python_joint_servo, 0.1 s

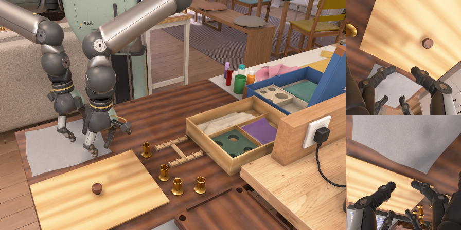R joints 102 12 -106 88 -67 8 14, 566 24 915, 10 15 -98, -90 43 -2, 30, tips 0 -25 145, 23 102 129, 0 23 146, -23 102 130. L joints 109 18 -124 76 -60 28 -55, 632 118 918, 0 -12 -99, 90 -43 5, 30, tips 0 25 145, 23 -103 129, 0 -23 147, -23 -102 129. Torso joints 697. Base. Camera 1321 400 1505, -83 -8 -55, -10 99 0
right.servo_j([1.782, 0.204, -1.848, 1.539, -1.167, 0.146, 0.238])
right.gripper.move(0.030)
right.move_thumb(0.000, -0.025, 0.145)
right.move_index(0.023, 0.102, 0.129)
right.move_middle(0.000, 0.023, 0.146)
right.move_ring(-0.023, 0.102, 0.130)
left.servo_j([1.907, 0.311, -2.158, 1.329, -1.055, 0.482, -0.961])
left.gripper.move(0.030)
left.move_thumb(0.000, 0.025, 0.145)
left.move_index(0.023, -0.103, 0.129)
left.move_middle(0.000, -0.023, 0.147)
left.move_ring(-0.023, -0.102, 0.129)
torso.move(0.697)
base.move(0.000, 0.000, 0.000)

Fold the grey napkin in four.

right.servo_j([1.772, 0.260, -1.832, 1.638, -1.194, 0.115, 0.342])
right.move_middle(0.000, 0.023, 0.147)
left.servo_j([1.905, 0.279, -2.154, 1.350, -1.050, 0.469, -0.980])
left.move_ring(-0.023, -0.102, 0.130)
base.move(0.000, 0.000, -0.001)
